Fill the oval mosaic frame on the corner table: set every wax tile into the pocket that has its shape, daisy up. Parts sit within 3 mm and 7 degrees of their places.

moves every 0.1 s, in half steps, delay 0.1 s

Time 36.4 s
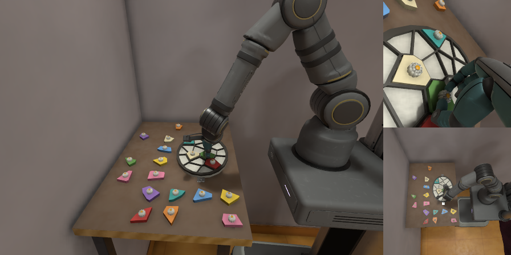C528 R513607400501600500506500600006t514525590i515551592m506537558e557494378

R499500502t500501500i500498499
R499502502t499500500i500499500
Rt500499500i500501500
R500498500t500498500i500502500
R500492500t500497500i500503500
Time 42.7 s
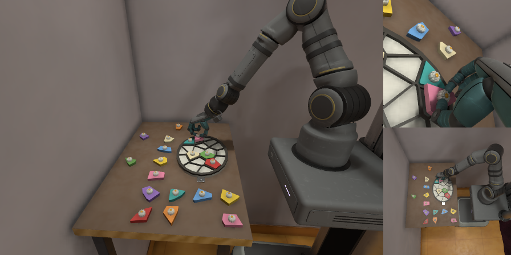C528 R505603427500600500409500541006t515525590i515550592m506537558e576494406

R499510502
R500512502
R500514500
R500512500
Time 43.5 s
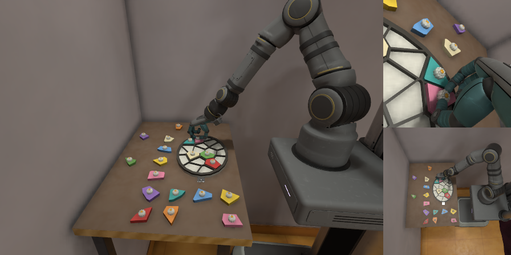C528 R505606427500600500408500538006t515525590i515550592m506537558e576497409

R498502500t500501500i500498500
Rt500499500i500499500
Ri500501500
R500498500t500498500i500502500
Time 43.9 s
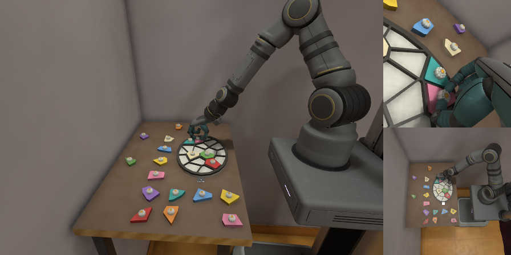C528 R505607427500600500408500538007t515524591i515551592m506537558e576497409

R500492500t500498500i500503500
R498482500t500497500i500503499
R487466505500496500500t499494500i499508499m500500502
R469454509500490500500t499497500m500500503
R442460514500480500500i499505500m500500504
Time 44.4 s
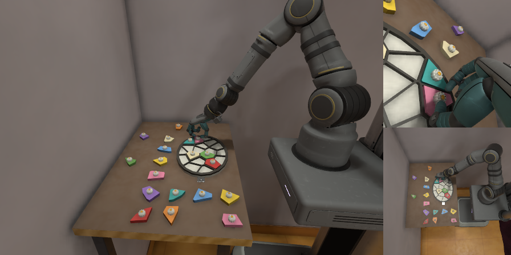C528 R504603428500600500407500537015t514519591i514557592m506537558e576494405

R417474515500472500500
R395492518500466500500
R388502520500464500500
R400514519500468502500m499500501
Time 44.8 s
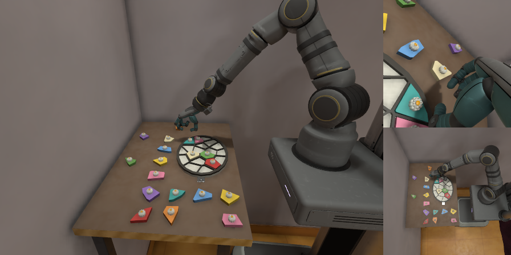C528 R491598430500600500403501523016t514519591i514560592m506537562e569497405

R419524515500474502500
R447530510500484502500
R468532505500490502500
R486522503
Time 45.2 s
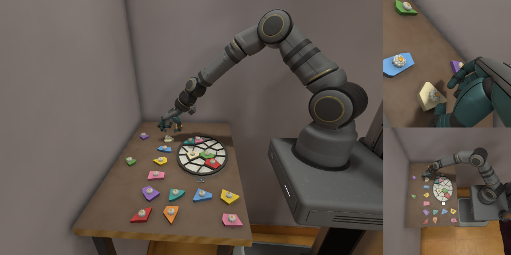C528 R475603433500600500400500505016t513519591i514560592m505537562e558509412

R494510501
hold
hold
R500500500
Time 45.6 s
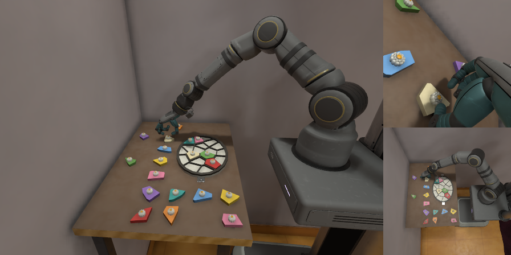C528 R474605433500600500400500504016t513519591i514560592m505537562e558510413

R500502500t501503500i501497500
R500514498t501505500i501495500
R501526498
R501524498501500498500i500495500
Ri500495500
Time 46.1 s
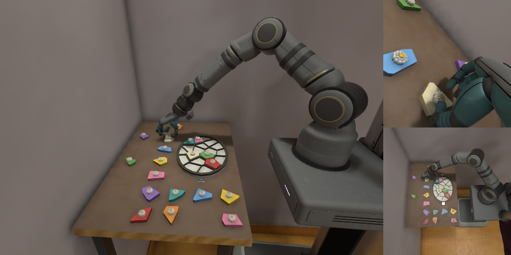C528 R474608433500600500400500504010t514523591i515556592m505537562e557512414

Rt500501500i500495500
Rt500502500i500495500
Rt500503500i501495500
R500498500t500500499i500498499
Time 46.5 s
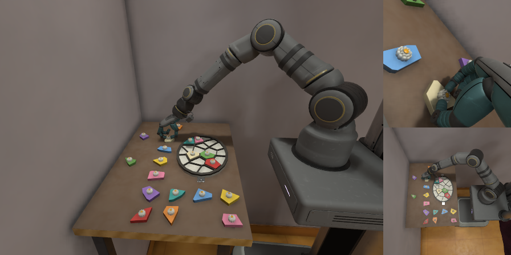C528 R474609433501600500400501504007t514524591i515551592m505536562e557512413

R500492500t500501499m500500498
R500482500t500502499i500497498m500500497
R504466493500492500500t501504499
R512454481500484500500m500500497
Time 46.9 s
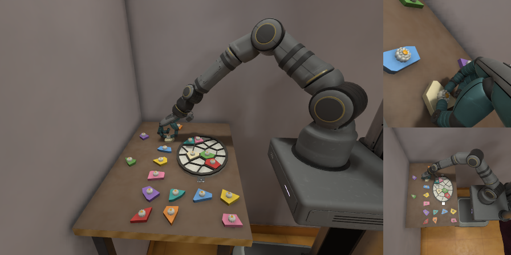C528 R474607433501600500400501504006t514525591i515550592m505537560e558510412

R525452466498468500500
R536458451498456500500
R547474436498442500500
R553488426500434500500
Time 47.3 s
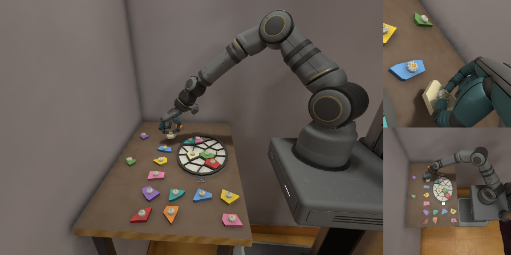C528 R478600427500600500401500487006t515525591i515550592m505537558e563506413

R558498421500428500500
R557500419500428500500
R559500419498428499500
R557500419498428499500
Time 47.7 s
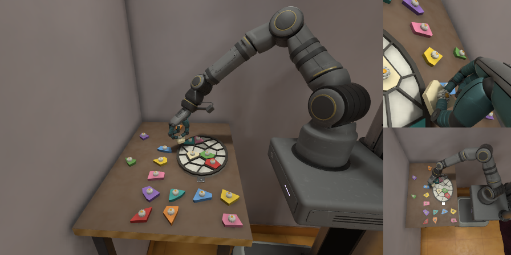C528 R488598414500600501415500448006t515525591i515550592m505536558e571505416

R558500421498428499500
R554502424498432500500
R545508436500444500500
R536514451500456498500
